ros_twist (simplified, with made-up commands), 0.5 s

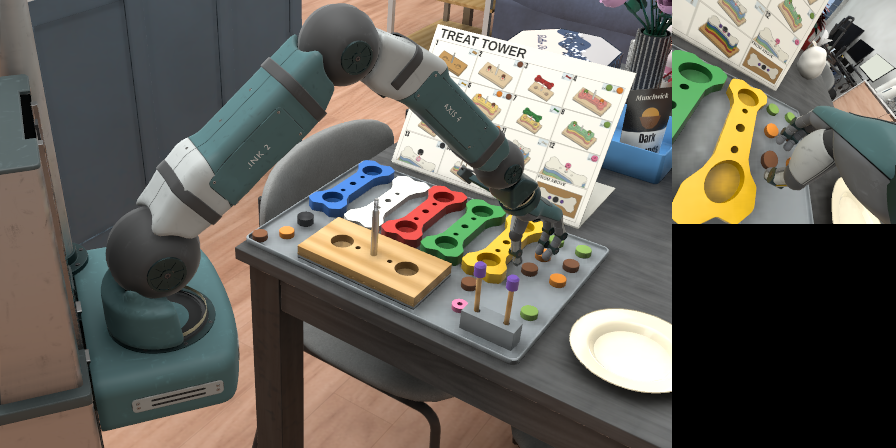R 694 95 44, -1 0 -100, 99 13 -1, 38, tips 15 20 124, 24 73 125, 6 73 125. Base. Camera -29 -864 834, 30 79 -54, 94 -35 2

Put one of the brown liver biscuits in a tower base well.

twist: {linear: {x: 0.002, y: 0.001, z: -0.014}, angular: {x: 0.00, y: 0.00, z: 0.00}}
gripper: {position: 0.038}
thumb: {thumb_x: 0.000, thumb_y: 0.000, thumb_z: 0.000}
index: {index_x: 0.000, index_y: 0.000, index_z: 0.000}
middle: {middle_x: 0.000, middle_y: 0.000, middle_z: 0.000}
cmd_vel: {linear: {x: 0.000, y: 0.000}, angular: {z: 0.000}}
